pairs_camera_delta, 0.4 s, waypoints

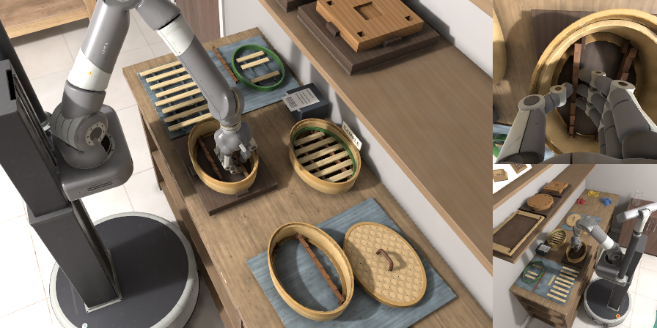R -26 -15 1594, 11 56 82, -89 42 -17, 5, tips 0 -15 176, 30 14 178, 0 13 178, -30 13 178. Base. Camera 2134, 0 -61 -79

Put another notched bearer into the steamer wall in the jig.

position x=+0 y=+0 z=+0 grip=+6 thumb thumb_x=+0 thumb_y=-4 thumb_z=+0 index index_x=+0 index_y=+3 index_z=+0 middle middle_x=+0 middle_y=+4 middle_z=+0 ring ring_x=+0 ring_y=+4 ring_z=+0 | base forward=+0 left=+0 turn_left=+0.0
